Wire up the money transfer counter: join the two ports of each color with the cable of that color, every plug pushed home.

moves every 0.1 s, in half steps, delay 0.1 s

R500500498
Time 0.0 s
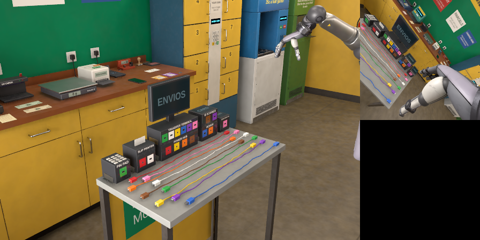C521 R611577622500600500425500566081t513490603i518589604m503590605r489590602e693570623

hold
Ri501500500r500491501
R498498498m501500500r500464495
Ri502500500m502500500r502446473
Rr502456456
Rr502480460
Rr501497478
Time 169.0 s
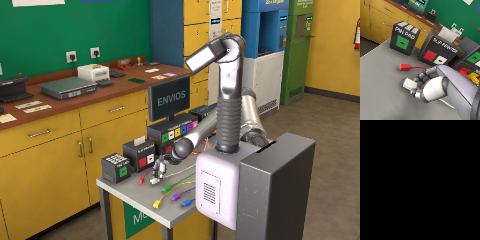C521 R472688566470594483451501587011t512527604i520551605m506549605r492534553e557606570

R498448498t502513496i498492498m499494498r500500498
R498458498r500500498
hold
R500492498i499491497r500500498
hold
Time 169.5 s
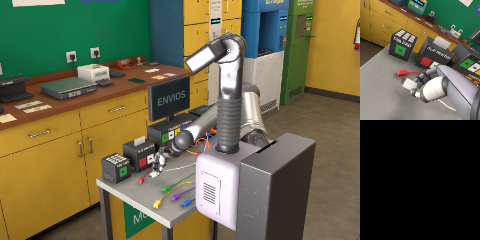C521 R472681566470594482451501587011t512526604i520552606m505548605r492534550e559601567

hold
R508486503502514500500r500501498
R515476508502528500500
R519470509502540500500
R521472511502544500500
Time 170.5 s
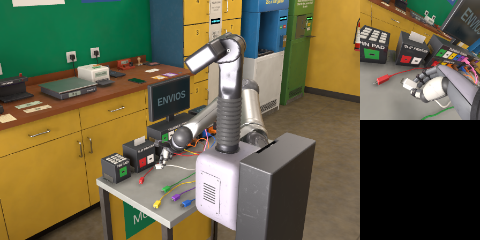C521 R479674571466594499496499600011t512526604i520551606m505548605r492536547e558596565

R526496516502546500500e484500502
R521500521502546498500
R515502524502546498500
R507504525502546498500
R498506526502546498500
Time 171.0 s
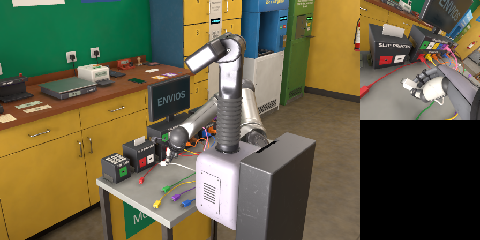C521 R483674576468594510526499597011t512526604i520551606m505548605r492536547e554596566

R491508525502546498500
R484508526502546498500
R481508524502546500500
R479508523502546500500
R477508521500546500500
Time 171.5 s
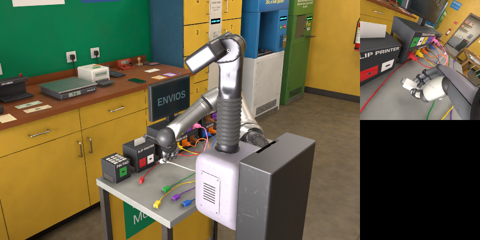C521 R481676582474594521557497582011t512526604i520551606m505548605r492536547e542597565

R473508519500544500500
R469510522502536500500t502515495i498491497m500493497
R466512526502526500500t502517494i498490496m500492496
R473508521t502519493i498489496
R486504510500506500500t501513496i499492497m500494497
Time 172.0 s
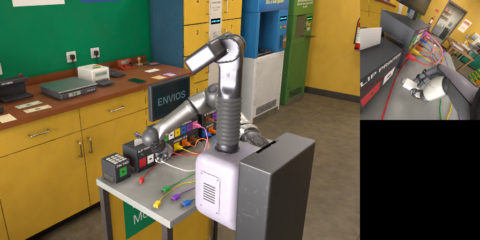C521 R475679587481594528577497564010t512526604i520551606m505548605r492536547e530600564

R496500501
hold
hold
R489506509502502500500
R479512517
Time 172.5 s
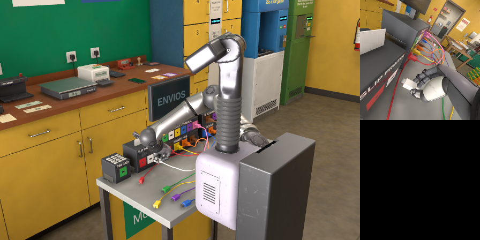C521 R474679588481594528578497562011t512526604i521551605m505548605r492536547e528602564

R475512521
R479506517
R484500512500502500500
R487496508502504502500
R487498506507508507500
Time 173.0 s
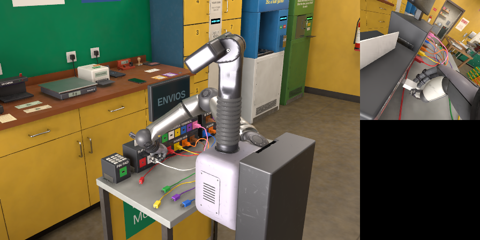C521 R470681592482594529579497561011t512526604i521551605m505548605r492536547e524604563

R485498506511512512500t502515495i498492497
Rt503517495i498491497m500493497
R487498504507506507500t503518494i498490497m500492497
Rt503519493m500491496
Ri498489496
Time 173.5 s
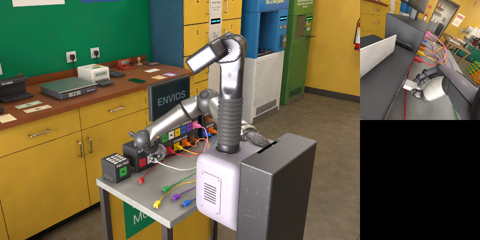C521 R469681593479592534583498556010t511527604i520551606m505549605r492536547e523605563

hold
hold
R485496506498506498500
R481494505493512495500
R477494507491518493500
R473494508491520493500
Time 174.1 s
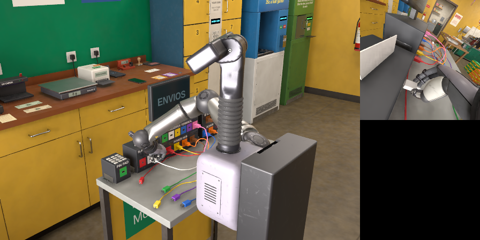C521 R469681593482592534585497553010t510528604i521551606m505550605r492536547e521606562

R470496512495524493500
R470496512498524498500
R472496510500518500500
R475496509502506502500
R485496506502490502500
